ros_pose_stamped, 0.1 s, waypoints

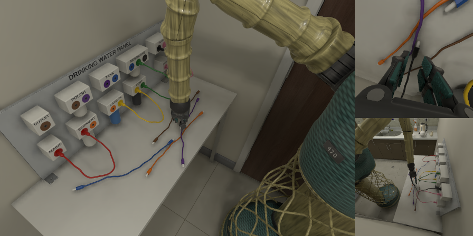R 483 -498 74, -16 -45 -88, 95 -32 0, 30. Base. Camera 683 231 867, -17 -67 -72, -98 20 4
pose: {position: {x: 0.4826, y: -0.4979, z: 0.0739}, orientation: {x: 0.788, y: 0.563, z: -0.203, w: 0.143}}
gripper: {position: 0.0300}
base: {forward: 0.0000, left: 0.0000, turn_left: 0.000}

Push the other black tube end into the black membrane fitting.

pose: {position: {x: 0.4740, y: -0.5165, z: 0.0407}, orientation: {x: 0.791, y: 0.565, z: -0.191, w: 0.136}}
gripper: {position: 0.0270}
base: {forward: -0.0001, left: 0.0000, turn_left: 0.000}
